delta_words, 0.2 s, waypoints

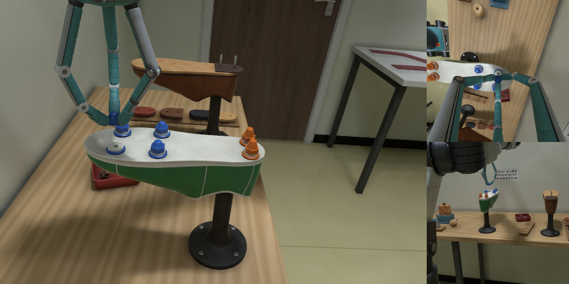R -115 206 394, 0 100 0, -94 0 33, 13, tips 0 -13 198, 11 6 198, -11 7 198. Camera 477, 5 51 86, 100 -9 0

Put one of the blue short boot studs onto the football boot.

R down 10 ccw 1 close 13t500514495i481489492m519489492
